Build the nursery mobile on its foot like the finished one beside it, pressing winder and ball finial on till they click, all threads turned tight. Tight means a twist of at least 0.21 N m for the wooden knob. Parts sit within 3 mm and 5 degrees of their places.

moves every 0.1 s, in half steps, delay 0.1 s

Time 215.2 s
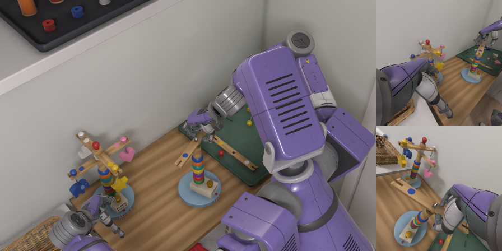C546 R492774494500600497412501548011t518528607i518565608m507545563r490542556e570719535 L432770421547587518535500406096t515512623i521394624m504394625r487393622e465745336

R500516500
R500512500
hold
hold
hold
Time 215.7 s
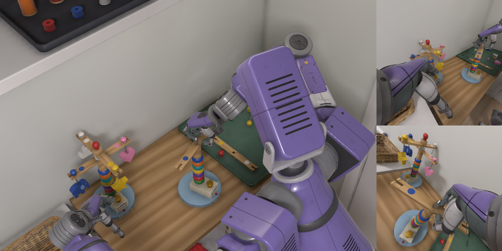C546 R492778494500600497412501548011t518528607i518565608m507545563r490542556e569722536 L432770421547587518535500406096t515512623i521394624m504394625r487393622e465745336

R500500500t500508497i502492496
Rt501500500i500499500
Rt500499500i500501500
Rt500498500i500502500
Rt499497500i499502500
Rt499497500i499503500
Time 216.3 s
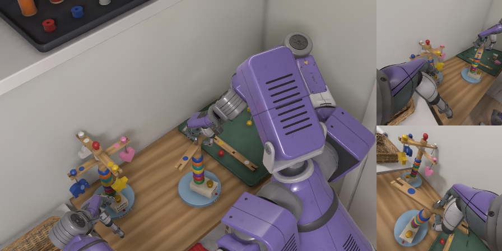C546 R492778494500600497412501548013t518527607i518566608m507545563r490542556e569721536 L432770421547587518535500406096t515512623i521394624m504394625r487393622e465745336

Rt499495500i499505500m500499504r500499504
Rt499497500m500499506r500499505
Rm500500506r500499505
Rm500500506r500499505
R500488500m500500505r500499505
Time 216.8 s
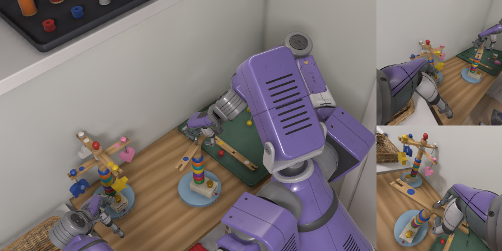C546 R492778494500600497412501548020t517522607i517571608m507544567r490541560e569722536 L432770421547587518535500406096t515512623i521394624m504394625r487393622e465745336

R501468503m500499504
R502454505
R504454511500498500500
R505464513e519486497
R505478513e516490498
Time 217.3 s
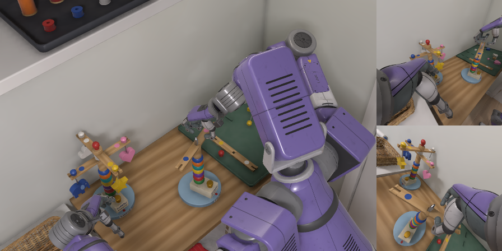C546 R492770495500600497412501547020t517522607i517572608m507543574r490540566e572719535 L432770421547587518535500406096t515512623i521394624m504394625r487393622e465745336

R502490510e511496500
Re504498500
hold
hold
hold
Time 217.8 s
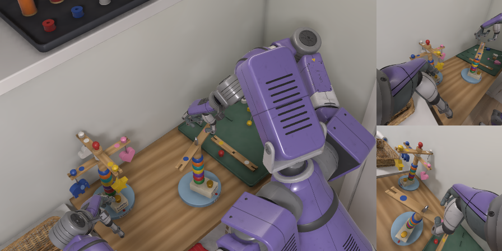C546 R493767498500600497412501547020t517522607i517572608m507543574r490540566e574717535 L432770421547587518535500406096t515512623i521394624m504394625r487393622e465745336

Rt500500501i500501502m499500502
Rt501495508i500508510m499501512
Rt502483516i501521517m498514535
Rt499472515i505528513m499537546
Rt500474508i507523505m501558537
Rt498483500m502543517
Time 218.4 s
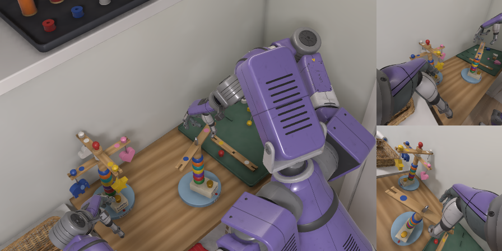C546 R493767498500600497412501547054t518505623i518594625m505556610r490540566e574717535 L432770421547587518535500406096t515512623i521394624m504394625r487393622e465745336

Rt498492498i503504499m502528501
Rt498497499m500511499
Rm500507499
hold
hold
hold
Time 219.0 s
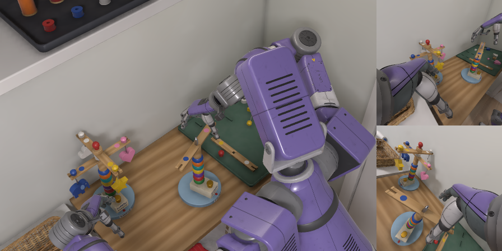C546 R493767497500600497412501547096t515488623i524606624m506606625r490540566e574717535 L432770421547587518535500406096t515512623i521394624m504394625r487393622e465745336

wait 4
R511496525t500507501i500494501m500498500
R520494553t500512501i500488501m500492500
R531492582t500515501i500485501m500488500
R539492599t500513500i500487500m500488500
R544496607t500513500i500488500m500488500e589536507
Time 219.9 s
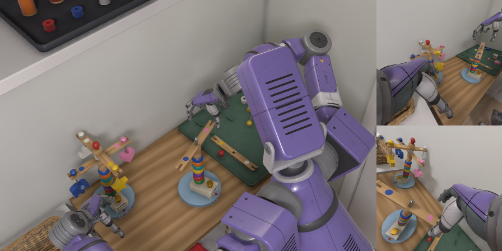C546 R498766510500600497412501547077t515502624i524592625m506597625r490540566e583721537 L432770421547587518535500406096t515512623i521394624m504394625r487393622e465745336

R542504607t500514500i500488500m500488500e583530500
R542514602t500508500i500488500m500488500
R542524602502498501500t500505500i500495500m500488500
R541534599t500503500i500496500m500495500
R541544595m500495500
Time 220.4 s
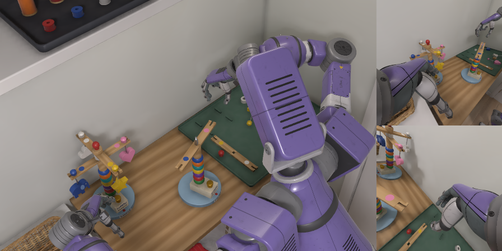C546 R509769537500600497411501546046t515516624i524576625m506578625r490540566e604731537 L432770421547587518535500406096t515512623i521394624m504394625r487393622e465745336

R542554593503498499500t500499500i500499500m500499500
R541560590t500506499i500496499m500495499r500500499
R539566585t500501500i501500500m500498500r500500501
R538566583500498500500t500507499i500497499m500497499r500500499
R538568583502496501500t500499500i500502500m500501500r500500501e515512496
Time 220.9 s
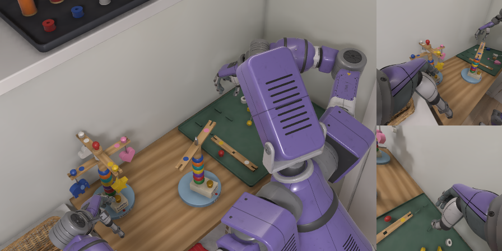C546 R520784561500600498411501545039t515520624i524573625m506574625r490540566e614739535 L432770421547587518535500406096t515512623i521394624m504394625r487393622e465745336

R539568585
R539568585503498499500i500502501
R539570583
R537566584502498501500
R538566583502498501500
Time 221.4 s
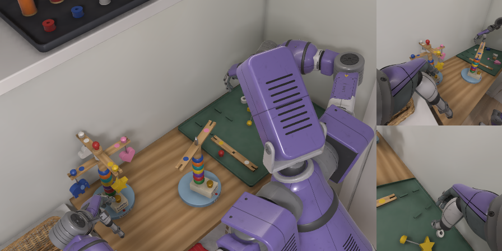C546 R530802583500600498410501543040t515519624i524575626m506575625r490540566e615743535 L432770421547587518535500406096t515512623i521394624m504394625r487393622e465745336

R534562576
R531554569503498499500
R523542552
R521534542502498501500
R513522530
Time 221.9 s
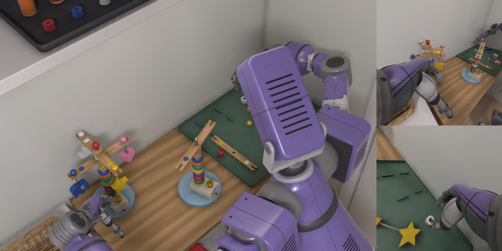C546 R538816600500600499409501541040t515519624i524574626m506575625r490540566e607748538 L432770421547587518535500406096t515512623i521394624m504394625r487393622e465745336

R508514517
R501506507503500499500
R501502503
hold
hold
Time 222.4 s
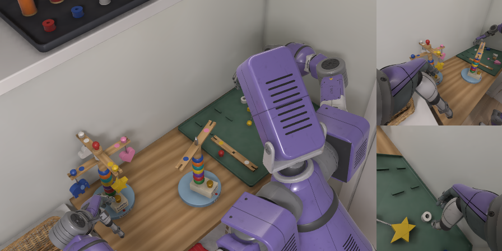C546 R540819604500600500409500541040t515519624i524574626m506575625r490540566e604751539 L432770421547587518535500406096t515512623i521394624m504394625r487393622e465745336

R497522492
R495544487e496508500
R495556487e490514502
R499548493e488514503
R502538496e491516500
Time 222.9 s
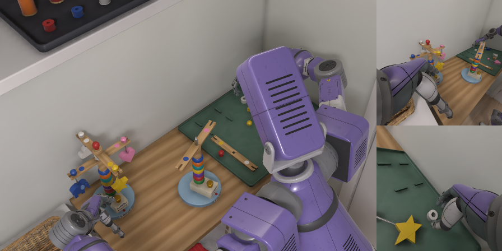C546 R539826602500600500409500541040t515519624i524574626m506575625r490540566e603752539 L432770421547587518535500406096t515512623i521394624m504394625r487393622e465745336

R498520499
R500512500
hold
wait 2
R500500500t500504501i500494500m500496501
hold
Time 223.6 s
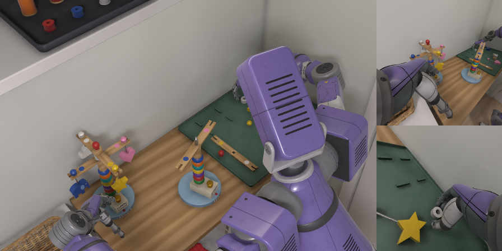C546 R539832601500600500409500541040t515519624i524574626m506575625r490540566e601755539 L432770421547587518535500406096t515512623i521394624m504394625r487393622e465745336

Rt500505500i500494500m500495500
Rt500505500i500494500m500494500
Rt500505500i500494500m500494500
Rt500504500i500494500m500495500
Rt500499500i500499500m500494500
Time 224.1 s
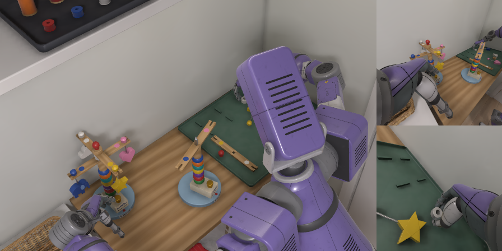C546 R539832601500600500409500541026t515525625i524566626m506567626r490540566e601755539 L432770421547587518535500406096t515512623i521394624m504394625r487393622e465745336

Rm500494499
Rm500494499
Rt500506499i499496499m500499499
Rt500512498i499494499m500499499r500500498
Rt500511498r500500497
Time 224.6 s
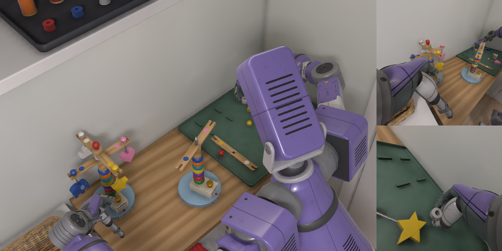C546 R539832601500600500409500541024t515523625i524564626m506561625r490540566e601755539 L432770421547587518535500406096t515512623i521394624m504394625r487393622e465745336

R500486500t501510498m500497499r500500497
R500462500t502511498i499493498m500496499r500500497
R493438486500498500500t502511497m500495498r500500497
R482424461500496500500r500500497
R475422438498494499500r500500497
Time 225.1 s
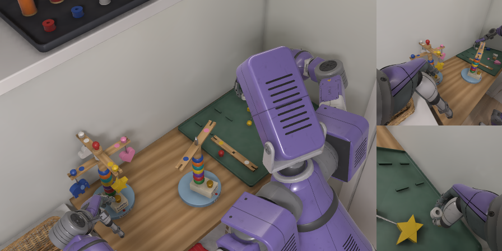C546 R539825601500600500409500540022t514526625i524564626m506562625r490540562e604751538 L432770421547587518535500406096t515512623i521394624m504394625r487393622e465745336

R468428424498492499500t502513497i499492497r500501497
R464434418500492500500t502514497i499491497m499495498r500501497
R464438418500492500500t502516496m499494498
R462436413497492501500r500501498e521482492
R463438416497492501500m500495498e511482496
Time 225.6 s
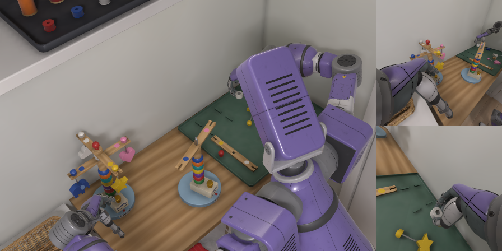C546 R530806582500600501406500535021t515526624i524563626m506561625r490541557e615745535 L432770421547587518535500406096t515512623i521394624m504394625r487393622e465745336

R464438418498490499500r500501499e505484498
R463438416498490499500e500484500
R463438416500492500500
R462436417500492500500
R463436416498492499500
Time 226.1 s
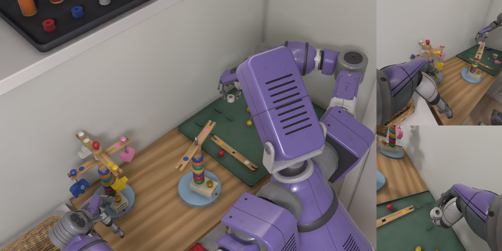C546 R521791561500600500404500528021t515526624i524563626m506561625r490542556e616740535 L432770421547587518535500406096t515512623i521394624m504394625r487393622e465745336

R465438416498492499500
R463438416497490501500
R462438417497490501500
R462438417500492500500
R463440416500492500500t502513497m500496499r500501500e452458505
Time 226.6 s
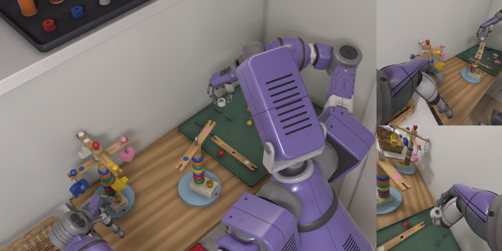C546 R511772537500600500402500520021t515526624i524563626m506561625r490542556e609734537 L432770421547587518535500406096t515512623i521394624m504394625r487393622e465745336

R461444410500492500500t503515496m500496498e446452502
R460452408500492500500t503516496i498490497e441452500
R457464404498492499500t502511498i498493498m500497499e435454497
R456476402498492499500t502513497i498492498e430458495
R460490408500492500500t502512497e432464491
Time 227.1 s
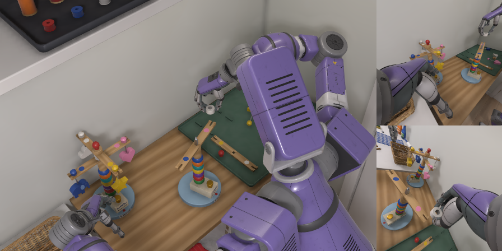C546 R500759514500600500401500513021t515526624i524564626m506561625r490543556e594723537 L432770421547587517535500406096t515512623i521394624m504394625r487393622e465745336

R463500416499494502500t502511498e435470488
R469510431499496502500t502512497e443480490
R476512446t501511498e454484490
R481512459500498500500
R489510475
